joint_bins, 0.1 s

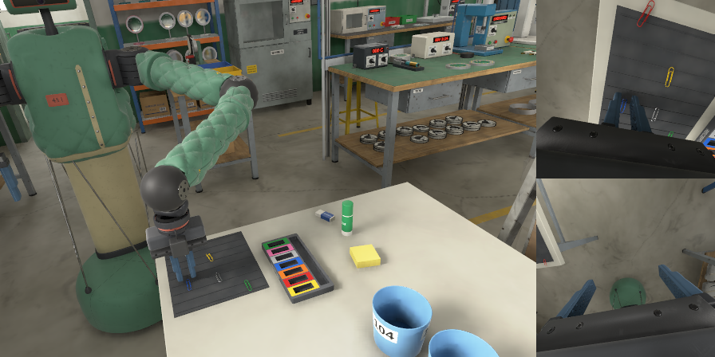R joints 95 39 -84 97 94 -98 58, 815 -157 228, 0 0 -100, 0 -100 0, 110. L joints 84 29 -89 71 85 -86 -143, 963 169 20, 0 0 -100, 9 100 0, 17. Torso joints 583. Camera 1589 117 539, -82 34 -46, 42 90 -8

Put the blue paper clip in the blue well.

128 128 128 128 128 128 128 255 127 128 128 128 128 128 128 39 128
